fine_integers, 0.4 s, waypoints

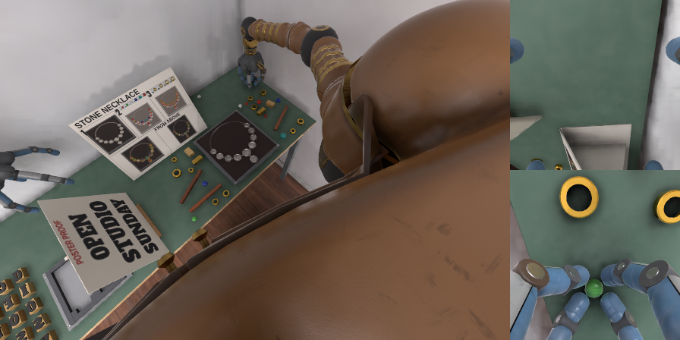R 796 -565 18, 0 0 -100, 73 68 -1, 25, tips 0 -22 179, 22 0 179, 0 23 179, -23 0 179. L 738 417 167, 2 -20 -98, 68 72 -13, 190, tips 0 105 179, 105 0 179, 0 -105 179, -105 0 179. Base. Camera 85 -36 811, 31 -25 -92, -61 -79 0
79630,-56527,1847,-12487,-28801,84,2547,0,-2241,17899,2245,1,17900,8,2266,17875,-2296,-14,17905,73766,41713,16736,11102,28234,-2787,19032,0,10502,17899,10490,1,17883,-1,-10490,17883,-10492,0,17882,0,0,0

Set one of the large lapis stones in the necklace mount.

79614,-56539,6827,-12486,-28795,86,2593,0,-2246,17903,2310,5,17923,8,2290,17876,-2254,-15,17919,73726,41734,16764,11101,28236,-2780,19005,0,10510,17901,10482,1,17934,0,-10481,17934,-10479,-1,17934,0,13,3
